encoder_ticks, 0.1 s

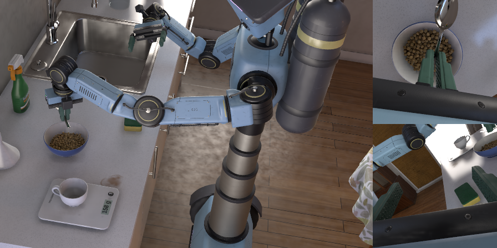R joints 28 24 -3 103 -69 87 -30, 426 -134 233, -4 100 -7, 93 1 -37, 110. L joints 76 12 -42 40 -130 101 -41, 632 207 130, 5 -10 -99, -84 -53 1, 6. Torso joints 344. Camera 163 1585 1371, 3 -76 -65, -99 -13 10
2364,2320,2019,3217,1264,3034,1708,110,2914,2186,1571,2508,571,3202,1585,6,344

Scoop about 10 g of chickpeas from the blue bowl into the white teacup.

2364,2320,2019,3217,1264,3034,1708,110,2943,2195,1539,2459,575,3219,1455,0,344
